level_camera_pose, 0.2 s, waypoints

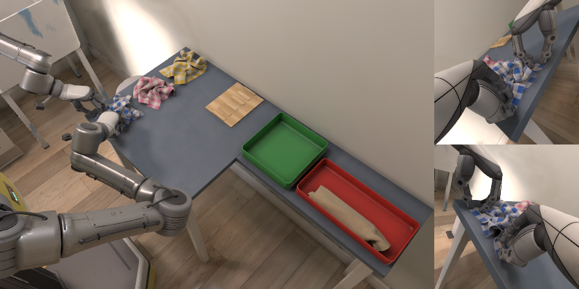R -440 950 718, -4 98 21, 20 -20 96, 11, tips 17 38 134, 25 65 135, 6 65 136, -11 66 131. L -526 950 808, 21 98 -4, -96 20 -17, 11, tips 16 -38 134, 25 -65 135, 6 -66 135, -11 -66 131. Base. Camera 968, -6 83 56, 100 7 0
R390737429496598521520480596011t500500500i500500500m500500500r500500500 L369737452521598496404520483011t500500500i500500500m500500500r500500500 B500500500

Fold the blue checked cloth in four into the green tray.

R396738424496598521521480596033t497483501i500506500m500507500r500507500 L369738452519598495403517483035t497517501i500493500m500494500r500493500 B500501500
